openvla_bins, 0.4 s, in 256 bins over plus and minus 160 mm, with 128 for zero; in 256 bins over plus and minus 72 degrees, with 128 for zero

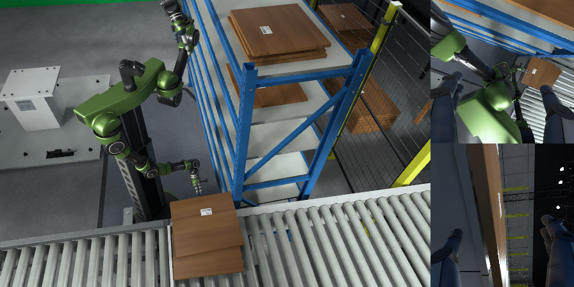R -106 361 2051, 23 77 -60, 1 -61 -79, 126, tips 0 -77 145, 12 74 147, -12 74 147. L -168 -521 1627, 11 61 78, 44 68 -59, 126, tips 0 75 145, 12 -74 147, -12 -74 147. Camera 1864, 0 -65 -76

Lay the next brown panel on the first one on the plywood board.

138 106 118 157 121 131 255 128 128 128 128 128 128 128 128 128 128 128 128 128 128 128 255 128 128 128 128 128 128 128 128 128
